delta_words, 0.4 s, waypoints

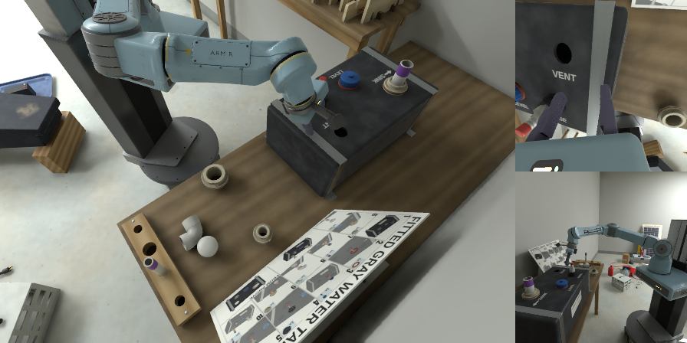R 125 517 430, 36 93 0, -52 20 -83, 53. Camera 729, 0 86 51, 100 1 0

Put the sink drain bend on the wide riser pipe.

R left 118 down 45 near 77 tipaway 10 cw 8 tipleft 20
